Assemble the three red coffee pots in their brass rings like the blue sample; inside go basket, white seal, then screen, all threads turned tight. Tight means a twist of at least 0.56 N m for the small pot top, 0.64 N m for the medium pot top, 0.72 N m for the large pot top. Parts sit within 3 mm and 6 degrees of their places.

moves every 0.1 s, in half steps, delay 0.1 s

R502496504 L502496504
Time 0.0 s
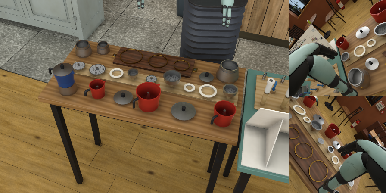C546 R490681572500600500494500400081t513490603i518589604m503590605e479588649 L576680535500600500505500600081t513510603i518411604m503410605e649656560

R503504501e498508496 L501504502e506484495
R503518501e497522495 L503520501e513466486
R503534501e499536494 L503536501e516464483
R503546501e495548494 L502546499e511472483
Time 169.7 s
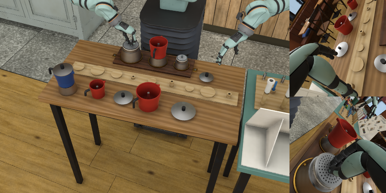C546 R477722550510600502590492457003t513529604i518546606m504545604e401686610 L578704500500600500583500557081t512511603i518410604m503410605e649668563

hold
Rt501503499i500496499 L494504516503492512500t500495502i500505502m501504501
Rt499500500i500499500 L489512528509482524500
Rt500499500i500501500m500501500 L488516532510478528500m500504500
R501496502t500498500i500502500m500502500 L488518532510478528500t500497501m500503500
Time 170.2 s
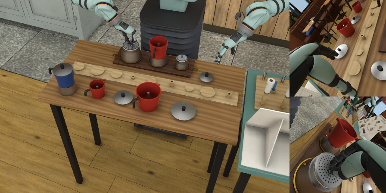C546 R477722550510600502590492457005t512528605i518546607m504545604e401686610 L575706505486599504575508565080t512507604i518414605m504413605e652670569

R499496502t501498500i500505501m500503500 L488518532510478528500t500490502i499506501m500505500e513534540
R499494502t501498500i500505500m500504500 L488518532510478528500t500498500i500499499m500501500e510542541
R501486502t501493500i500514499m500509501 L486518533508478529500t500502499i500499499m500499500
R498474499500502500500t500492500m500511501 L486516533508478529500i500497499
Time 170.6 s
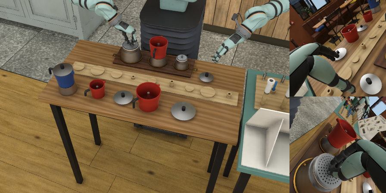C546 R476720550510600502590492456017t513523605i518552607m503552605e400685610 L572711512461592506558519579076t512504605i518416605m503415605e654678578

R489462484500506500500t500495500i500511499 L487516535510478528500
R479456464501512502500t500503500i500500499m500501500 L487518535510480528500
R466468439501518502500t500499500i500502499m500503500 L486520533510480526500t500501500
R451484416499522504500t500492500i500507499m500508500 L486520533510478526500
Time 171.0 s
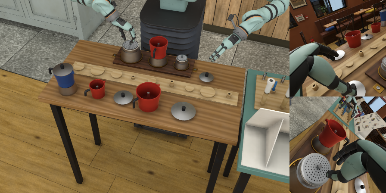C546 R472713542509600502586493449023t513522605i518557606m503557605e400680606 L569715519443582505542523588079t512506604i518415605m503415605e654688589

R447496407499522504500t500486500i500514500m500515500 L486518533510478528500
R447504407499522504500t500483500i500517500m500516500 L486518533510478528500
R447508407500524506500t500482500i500517500m500518500 L487518535508478529500e466566570
R446508405498524507500t500485500i500512500m500515500 L485518535508478529500e459564574
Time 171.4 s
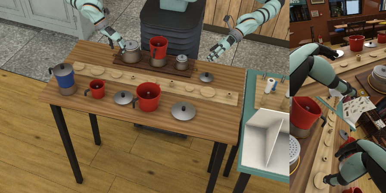C546 R459714518505600501574497433066t513501605i518579606m503578606e404680597 L565720526425566498518523596079t512507604i518415605m503415605e649702604

R446508405497522505500t500489499i500507500m500510500 L485520535510480528500e454556573
R447510407497522505500i500505500 L485520535510480528500e450548574
R450514410498524507500 L485520533510478526500
R454518418498522507500 L484520532510478526500
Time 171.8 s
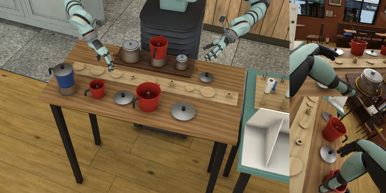C546 R447717497503600501563499422080t513493604i518586605m503585605e411680586 L561724533413549489497517599079t512507604i518415605m503415605e638713622

R463528436497518505500 L482522530510478528500
R475534457499514504500 L479524529508480529500
R486524481 L478524525508480527500
L474526518510480526500
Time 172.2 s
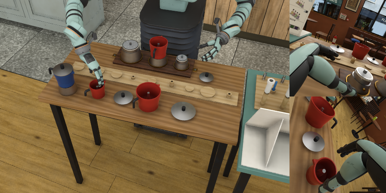C546 R442723489501600501556500417080t513493604i518586605m503585605e418681579 L557728538408533478480509598079t512507604i518415605m503415605e624718636

L464528506509482524500
R501498502 L452530493507486519500
L441526483503492512500
L438522480
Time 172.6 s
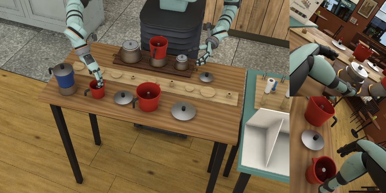C546 R442723489500600500556500417080t513493604i518586605m503585605e418681579 L546735536407520470469500595079t512507604i518415605m503415605e608725639

L446516484
R501496502 L457510489
L477502494
hold
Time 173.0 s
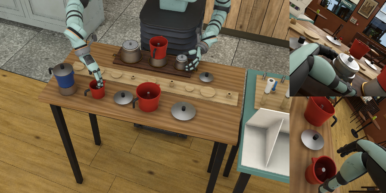C546 R442723489500600500556500417080t513493604i518586605m503585605e418681579 L537737533407520470469500595079t512507604i518415605m503415605e597729637

L502498501
Lt500496500i500504500m500503500
Lt500491500i500509500m500508500
Lt500487500i500512500m500512500
Lt500488500i500512500m500512500
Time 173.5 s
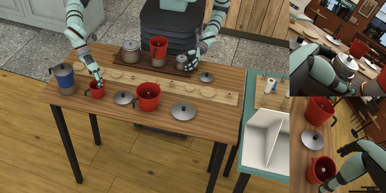C546 R442723489500600500556500417080t513493604i518586605m503585605e418681579 L537738533407520470469500595063t513498605i518424605m504422605e597729637

Lt500489500i500511500m500512500
Lt500499500i500501500m500499500
Lt501487500i500506500m500503500
Lt501475497i500513499m500507499
Lt502466493i499519497m500511498
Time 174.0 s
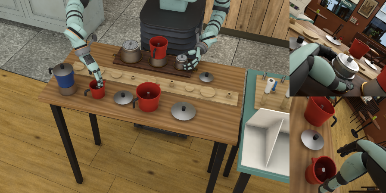C546 R442723489500600500556500417080t513493604i518586605m503585605e418681579 L537737533407520470469500595053t513493605i518429605m504425605e597729637

Li499520497m500512498
hold
Lm500512498
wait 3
R502496501
R504496501
hold
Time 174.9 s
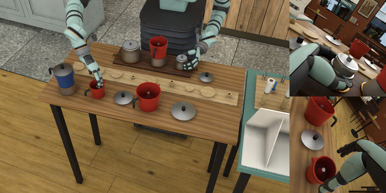C546 R442723489500600500556500417080t513493604i518586605m503585605e418681579 L537737533407520470469501595052t513492605i518429605m503426605e597729637

hold
hold
R501520502498500501500
R499542502
R499544502
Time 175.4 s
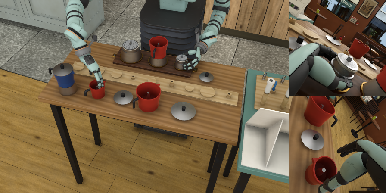C546 R442728489500600500556500417080t513493604i518586605m503585605e419684579 L537737533407520470469501595052t513492605i518429605m503426605e597729637

R501536502
R502520501
hold
hold
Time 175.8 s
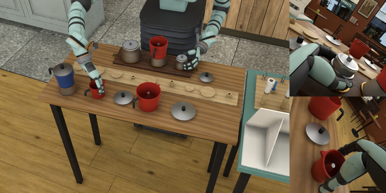C546 R442733489500600500556500417080t513493604i518586605m503585605e420686579 L537737533407520470469501595052t513492605i518429605m503426605e597729637

Rt500504500i500499500m500498500
Rt500510500i500493500m500492500 Lt500469493
Rt500513500i500490500m500489500
Rt500512500i500490500m500488500
Rt500506500i500490500m500490500
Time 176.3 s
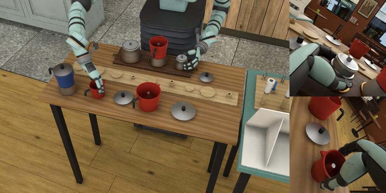C546 R442733489500600500556500417060t513504604i518576606m503576606e420686579 L537737533407520470469500595052t513492605i518429605m503426605e597729637

Rt500507500i500499500m500500499
Rt501520499i500492500m500497499
Rt502532496i499486500m500494499
R501492502t502532495i499481500m500490499
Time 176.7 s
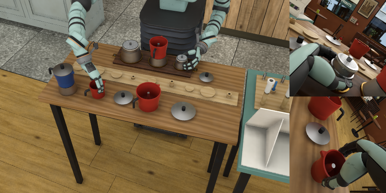C546 R442733489500600500556500417058t513506605i518576605m503576605e420686579 L537737533407520470469500595052t513492605i518429605m503426605e597729637

R502474501t502531494i499479499m500488499
R504450501500496500500
R513428502500490500500i499478498
R528414504500486500500
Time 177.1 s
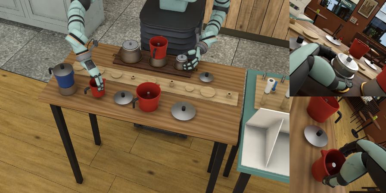C546 R443726489500600500558500419057t513507605i518576606m503575605e419682579 L537737533407520470469500595052t513492605i518429605m503426605e597729637

R551418504500484500500
R573430506500484500500
R590452508500484500500
R600472509500484500500
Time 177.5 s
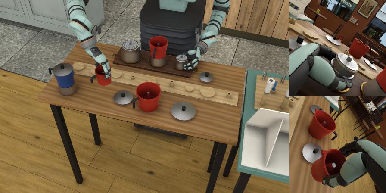C546 R458710490500600499569500427056t513507605i517576606m503575605e420676575 L537737533407520470469500595052t513492605i518429605m503426605e597729637

R605486510500482500500
R605492512500482500500
R603496519502482499500
R600496523499484498500
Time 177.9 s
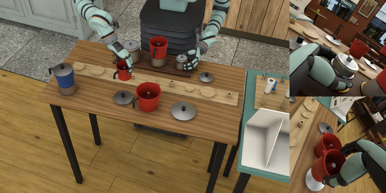C546 R478708492499600500577500436056t513507605i517576606m503575605e428676569 L537737533407520470469500595052t513492605i518429605m503426605e597729637

R599496532499484498500
R597496541500482500500
R593496550500482500500t501531494i500480499m501489499
R589496558499484498500
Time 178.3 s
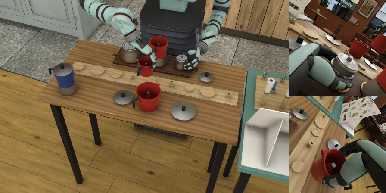C546 R500708500499600499584500446056t513507605i517576606m503575605e434678565 L537737533407520470469500595052t513492605i518429605m503426605e597729637

R583496564499484498500
R578496569502482499500
R575496572502482499500
R573496575500482500500
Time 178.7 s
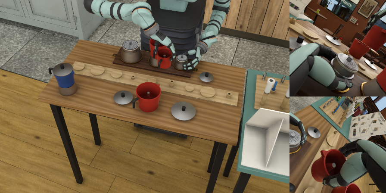C546 R520708516500600499591500459057t512507605i518576606m503575605e439679564 L537737533407520470469500595052t513493605i518429605m503426605e597729637

R569500574500484500500
R563506567502486499500
R551518554502486499500
R536524538499490498500
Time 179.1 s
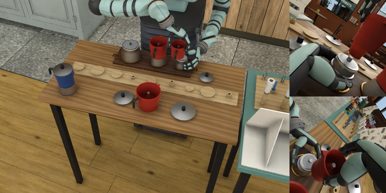C546 R533710529500600500595500469057t512507605i518576606m503575605e445680562 L537737533407520470469500595052t513492605i518429605m503426605e597729637

R519516522499494498500
hold
hold
hold
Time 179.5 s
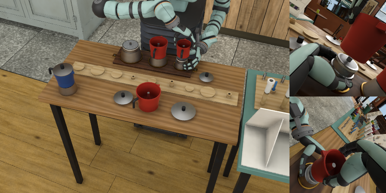C546 R536713533500600499596499472057t512507605i518576606m503575605e446682562 L537737533407520470469500595052t513492605i518429605m503426605e597729637

hold
hold
R499498502
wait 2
Rt503531493i498479498
hold
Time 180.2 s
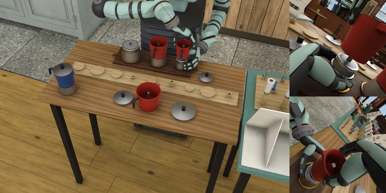C546 R536713533500600499596499472057t512507605i518576606m503575605e446683562 L537737533407520470469500595052t513493605i518429605m503426605e597729637

hold
R498500501
R496504501
R497516503
